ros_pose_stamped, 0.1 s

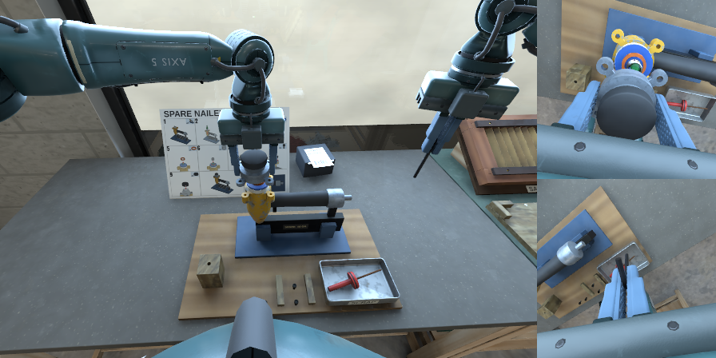R 451 -327 353, 0 1 -100, -39 -92 0, 4. L 476 5 293, 0 -1 -100, -1 -100 1, 61. Base. Head -3 42. Camera 113 -4 593, 74 -4 -67, -5 -100 0
right_pose: {position: {x: 0.4515, y: -0.3266, z: 0.3532}, orientation: {x: -0.980, y: 0.199, z: 0.002, w: 0.003}}
right_gripper: {position: 0.0043}
left_pose: {position: {x: 0.4765, y: 0.0052, z: 0.2929}, orientation: {x: 1.000, y: -0.003, z: 0.000, w: 0.003}}
left_gripper: {position: 0.0605}
base: {forward: 0.0000, left: 0.0000, turn_left: 0.000}
head: {pan: -0.052, tilt: 0.739}

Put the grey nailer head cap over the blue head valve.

right_pose: {position: {x: 0.4514, y: -0.3265, z: 0.3534}, orientation: {x: -0.980, y: 0.199, z: 0.002, w: 0.003}}
right_gripper: {position: 0.0004}
left_pose: {position: {x: 0.4982, y: 0.0011, z: 0.2849}, orientation: {x: 1.000, y: -0.003, z: 0.004, w: 0.003}}
left_gripper: {position: 0.0556}
base: {forward: -0.0002, left: 0.0001, turn_left: 0.000}
